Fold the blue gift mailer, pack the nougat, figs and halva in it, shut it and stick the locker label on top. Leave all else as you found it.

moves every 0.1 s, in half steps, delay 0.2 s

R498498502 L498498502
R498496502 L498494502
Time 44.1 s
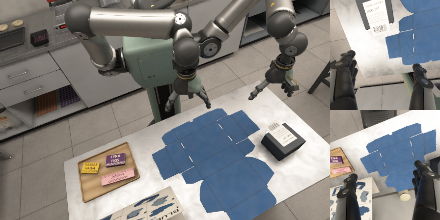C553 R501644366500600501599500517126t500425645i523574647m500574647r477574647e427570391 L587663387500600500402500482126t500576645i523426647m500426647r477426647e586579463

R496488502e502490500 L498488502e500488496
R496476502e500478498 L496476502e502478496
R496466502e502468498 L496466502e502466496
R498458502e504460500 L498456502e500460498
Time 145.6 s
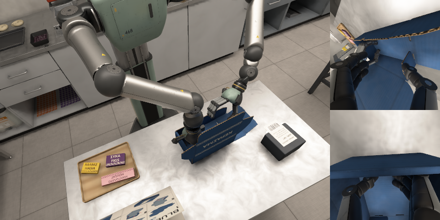C553 R506712357500600500455500589030t500476644i523523646m500524645r477523645e442602360 L540695384446565446581558488078t500549645i523453647m500453647r477453647e583604487

Rr500500501 L524506583514496512500
Rt500501500 L494524582508498508500
Rm500500501 L459532555
L440528514502500500500
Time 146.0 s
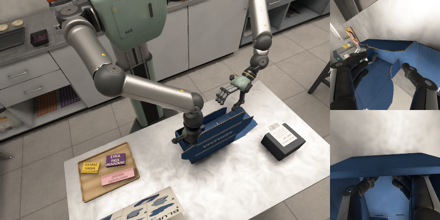C553 R506712357500600500455500589029t500476644i523524646m500524645r477523645e442602360 L550693401441564452574567498079t500549645i523453647m500453647r477453647e584600500

L459514471
Rr500501501 L488498440e502504440
Rt500500501i500500501 L500492424
L492494420
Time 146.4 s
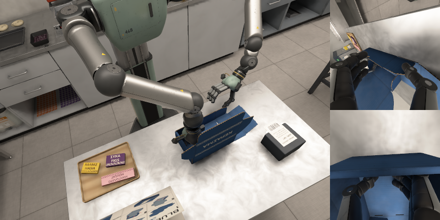C553 R506712357500600500454500589029t500476644i523523646m500523646r477523645e442602360 L541699406440564453573568500079t500549645i523453647m500453647r477453647e584603502

L470496429t500499500
L450496443
L431498464
Rt500499501 L424498484
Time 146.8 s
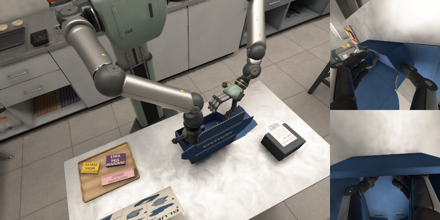C553 R506712357500600500455500589029t500477644i523524646m500524646r477523645e442602360 L539698390440564453573568500080t500550645i523453647m500453647r477453647e583605488

L430500506e498502492
Rt500498501i500500501 L444500519
L466500517
L494500508498502500500t500498500
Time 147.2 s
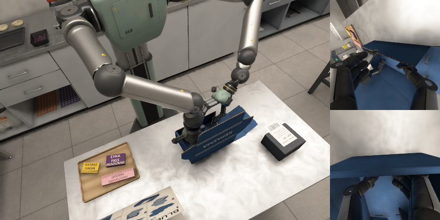C553 R506712357500600500455500589029t500477644i523524646m500524646r477523646e442602360 L525698386440564453573568500080t500550645i523453647m500453647r477453647e582607482

L538496509490506492500
Rm500501501 L578492518482508484500
Ri500501500 L593490532480512483500
L591492544479514481500t500500501
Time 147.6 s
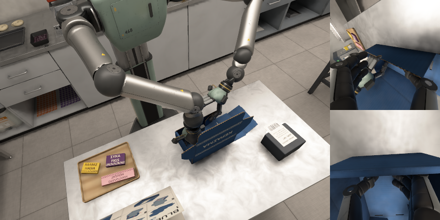C553 R506712357500600500454500589029t500477644i523524646m500524646r477523646e442602360 L524697388441564452575566496079t500549645i523453647m500453647r477453647e583606485

L587498552481516480500t500501500e503478556
L583504554483514480500e503480544
L585506552485514480500
L585510554487514480500
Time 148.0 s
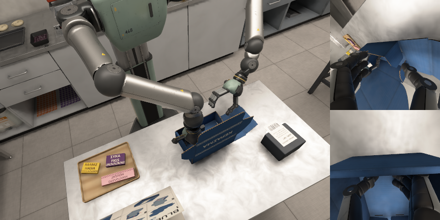C553 R506712357500600500454500589029t500477644i523524646m500524646r477523646e442602360 L544696398445565448582553479078t500549645i523453647m500453647r477453647e584602498

L583510554487514480500
R496516502 L579508552488512482500
L549504533492508488500
L516502510
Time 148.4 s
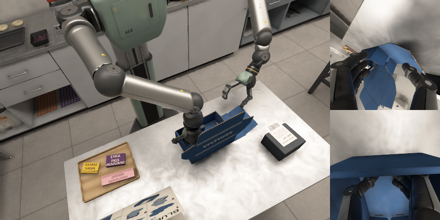C553 R506712357500600500454500589029t500477644i523524646m500524646r477523646e442602360 L563698410449567447586538465079t500549645i523453647m500453647r477453647e583599508

hold
hold
hold
hold
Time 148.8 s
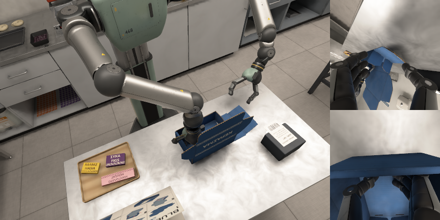C553 R506712357500600500454500589029t500477644i523524646m500524646r477523646e442602360 L570699415450568446586532460079t500549645i523453647m500453647r477453647e583599511

L498498498
L498498496
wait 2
L498500500
hold
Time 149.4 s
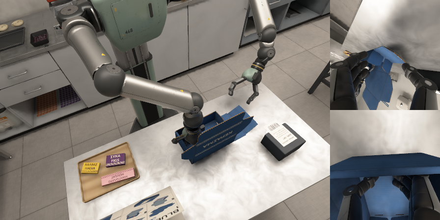C553 R506712357500600500454500589029t500477644i523524646m500524646r477524646e442602360 L570699414450568446586532460079t500549645i523453647m500453647r477453647e583599510

L498522500500502498500
L496564502496504496500
L474576493494506492500
L439550476494506490500
L421520464492510492500
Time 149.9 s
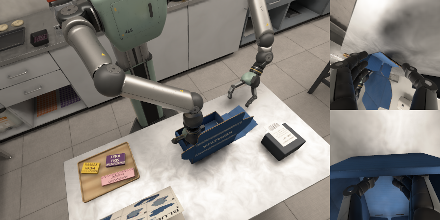C553 R506712357500600500454500589029t500477644i523524646m500524646r477524646e442602360 L569708415450568446586530458079t500549645i523453647m500453647r477453647e583601507

L423510466490520494500
L439506476488530498500
L464504485488534502500
L476500493490530500500t500499500
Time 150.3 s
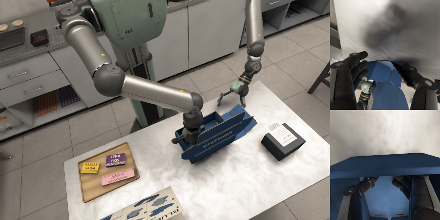C553 R506712357500600500455500589029t500477644i523524646m500524646r477524646e442602360 L553713408447567448581522446079t500550645i523453647m500453647r477453647e583606500

L476496495490524490500
L478492495491514478500e500492504
L478486495495502470500e502488518
L480486497497496466500t500498500e503484522
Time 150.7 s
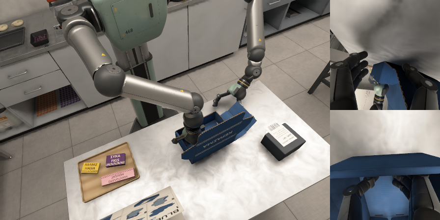C553 R506712357500600500454500589029t500477644i523524646m500524646r477524646e442602360 L549713406440566454570514430080t500550645i523453647m500453647r477453647e583607493

L480486495497496462500e502484514
L480486493497496462500e502484504
L478484489493496464500t500497501e502488498
L481484480489504468500
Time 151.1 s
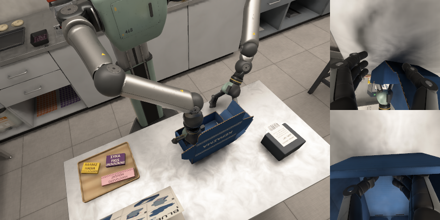C553 R506712357500600500454500589029t500477644i523524646m500524646r477524646e442602360 L546710405460577451572494431080t500550645i523453647m500453647r477453647e584604497

L491484468485516474500
L501484458488526482500
L507484450496532486500
L507484452498530484500t500501500
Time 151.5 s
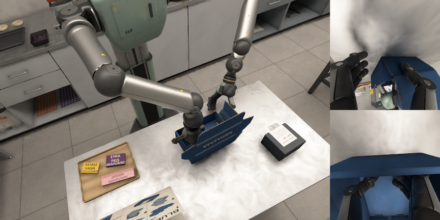C553 R506712357500600500455500589029t500477644i523524646m500524646r477524646e442602360 L544708400473580447564474428077t500547645i523453647m500453647r477453647e584603496

L503482464492526482500
L499480478483522480500t500502499
L496480488477516481500t500503499
L496484494480510485500
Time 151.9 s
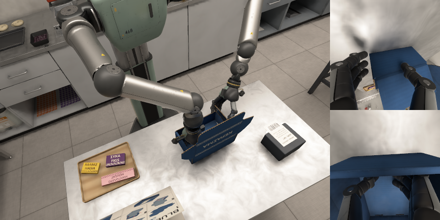C553 R506712357500600500454500589029t500477644i523524646m500524646r477524646e442602360 L545704391471581449544464418076t500547646i523453647m500453647r477453647e584600487

L496492498490506492500t500503500
Lt500502500
hold
hold
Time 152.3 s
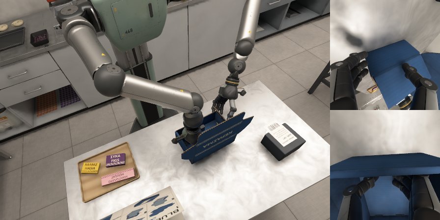C553 R506712357500600500455500589029t500477644i523524646m500524646r477524646e442602360 L545701390475577442534451420079t500549645i523453647m500453647r477453647e584600490

hold
L494494496494510490500
L490490494487522480500e500506506
L488488492485526476500
L488488492489526476500
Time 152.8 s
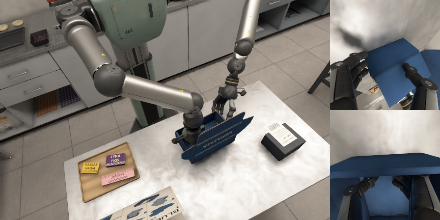C553 R506712357500600500454500589029t500477644i523524646m500524646r477524646e442602360 L544701389475577441528447420080t500550645i523453647m500453647r477453647e584600490

L486492490499524476500t500499500
L484498490509522474500
L484502490515520472500
L486506490519516471500r500502500
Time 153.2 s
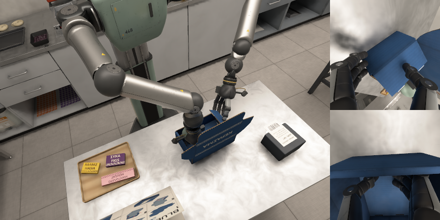C553 R506712357500600500455500589029t500477644i523524646m500524646r477524646e442602360 L542699388478578442503441419080t500550645i523453647m500453647r477451647e584600489

L486510492523508469500t500499500
L488512492523502467500
L488510492523500467500t500499500
L490512492525498469500
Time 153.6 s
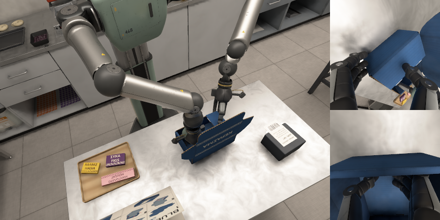C553 R506712357500600500455500589029t500477644i523524646m500524646r477524646e442602360 L540700387491589455484454413079t500550645i523453647m500453647r477452646e582595475

L492516492527496475500t500499501e449484395
L496518492530496483500e448490407
L502520492532492497500e456500431
L506522494530490511500t500498500i500501500m500502500
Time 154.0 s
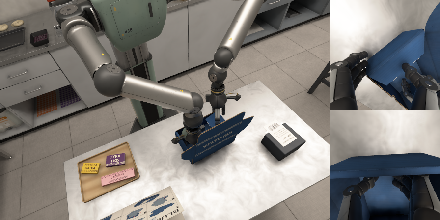C553 R506712357500600500454500589029t500477644i523524646m500524646r477524646e442602360 L538702385508596472477474406079t500549645i523453647m500453647r477453646e574591455

L506520496522492515500r500502500
L506518502514498514500t500491500i500505500m500505500r500505500
L502516504506502510500t500483499i500509500m500508500r500509500
L500514506502504508500t500475496i500513499m500512499r500513499
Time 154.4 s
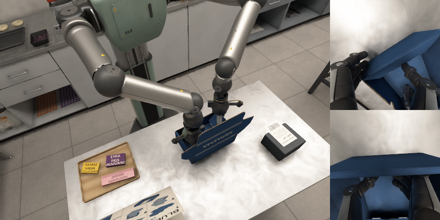C553 R506712357500600500455500589029t500477644i523524646m500524646r477524646e442602360 L539707385502600490483491402077t500548645i523453647m500454647r477453646e568592445

L500512506500504506500t500480497i500509499m500509499
L500510506500506504500t500480495i500513498m500515498r500518498
L500508504502506500500t500489498i500510499m500512499r500514499
L500508504502506496500t500496500i500505500m500507500r500508500
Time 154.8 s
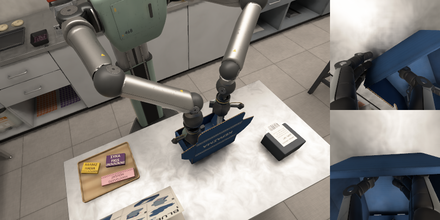C553 R506712357500600500455500589029t500477644i523524646m500524646r477524646e442602360 L539709386496600492481491402050t500531643i523465646m500463646r477461646e569594446

L500508502502508492500t500500501i500497500m500499500r500499500
L498508504502508490500t500499500i500496501
L498508506502508488500i500498500
L500506508504510488500t500502501i500500501m500499501r500499501
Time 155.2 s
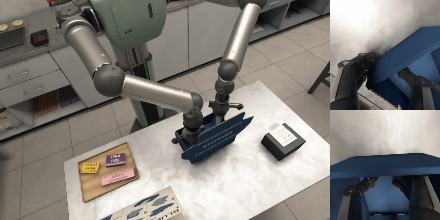C553 R506712357500600500455500589029t500477644i523524646m500524646r477523646e442602360 L539710387499600494474494404045t500529643i523470645m500467646r477465646e568594445

L500506508504510488500t500499501m500501501r500501501
L498504508504510488500t500493499i500503500m500504500r500505500
L498504508504510486500t500484497i500507499m500508499r500509499
L500504508504510486500t500482496i500508499m500508499r500509499
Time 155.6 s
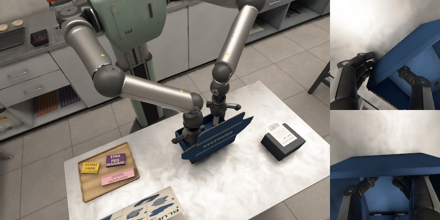C553 R506712357500600500455500589029t500477644i523524646m500524646r477523646e442602360 L538711388507600495467498406048t500532644i523469646m500466646r477464646e565594442

L500504510504508488500t500480494i500508498m500508498r500508498
Re506512506 L502504510504510488500t500481494i500506499m500507499r500506499e488508486
L502504510500510488500i500504499
L502504512498508488500t500481493i500508499m500511498r500508499
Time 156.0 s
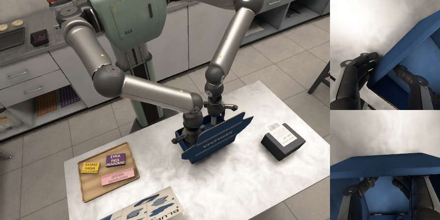C553 R506712357500600500454500589029t500477644i523524646m500524646r477524646e442602360 L538711388515599496460503408033t500523643i523477645m500473645r477473645e562593438

L502502512496508490500t500482494m500512498r500509499
L504502512494508492500t500482494i500507499m500511498r500508499
L504502510494508492500t500483494i500505499m500512498r500507499
L504502510494510490500t500483493i500504499m500512497r500506499
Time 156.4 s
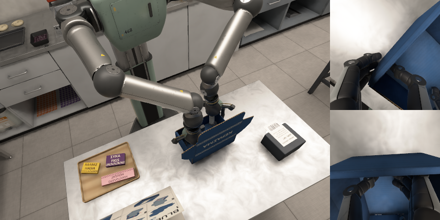C553 R506712357500600500454500589029t500477644i523524646m500524646r477524646e442602360 L537711389522597492454503411023t500518642i523485644m500477645r477479645e561593437

L502504510494510490500t500482493i500504499r500506499
L504504510494508492500t500482493i500503500m500511497e508510506
L504504510494508492500m500511497r500505499e508518510
L504504510494508490500t500483493i500502500m500512497r500505499e510520508
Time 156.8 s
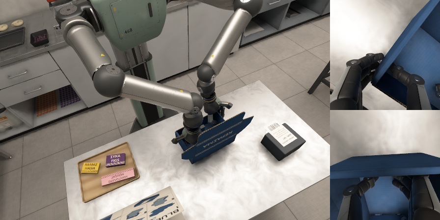C553 R506712357500600500454500589029t500477644i523524646m500524646r477524646e442602360 L537711390527595486447502415018t500515642i523489643m500480645r477482644e561593437

L504504510494508490500t500482493i500502500
L504504510494508492500t500482492i500502500m500511497r500504500
Lt500482492i500502500m500511497
L506504506498502498500t500482491i500503499m500512496r500504500
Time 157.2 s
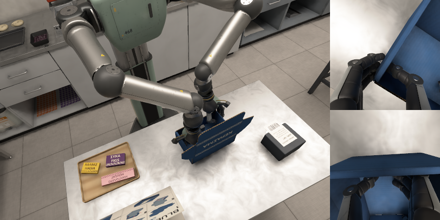C553 R506712357500600500454500589029t500477644i523524646m500524646r477524646e442602360 L537711391531593480442501418014t500514643i523491643m500482645r477485643e562596438

hold
hold
hold
L506504506498500504500
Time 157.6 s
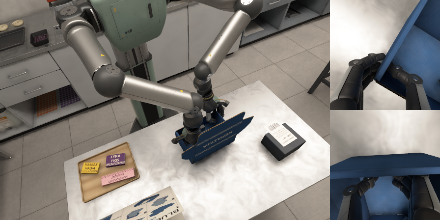C553 R506712357500600500454500589029t500477644i523524646m500524646r477524646e442602360 L537711391532592478440501420013t500513643i523492643m500483645r477486643e562596438

L506504506496500508500
L506502506494498510500
L506502506492498510500
L506502504492500510500
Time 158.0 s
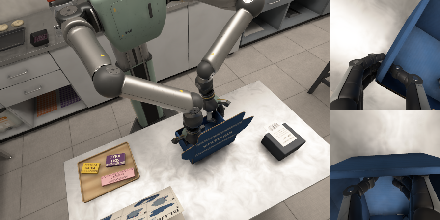C553 R506712357500600500454500589029t500477644i523524646m500524646r477524646e442602360 L537711391528593477440498420013t500513643i523492643m500483645r477486644e564596441

L506502504494500510500
L504500504
hold
Lt500481491i500501500m500510498r500503500
